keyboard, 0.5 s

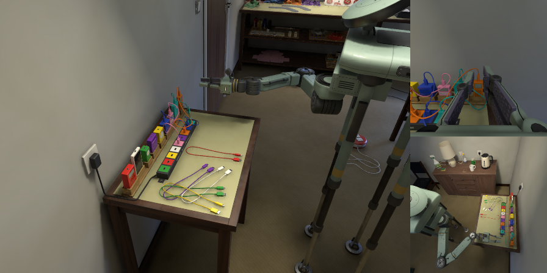R -9 674 1391, -97 5 25, 25 -1 97, 19. Base. Camera 872, 0 58 81, 100 0 0

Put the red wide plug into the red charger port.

> d22 f22 s74 k4 l16 z25
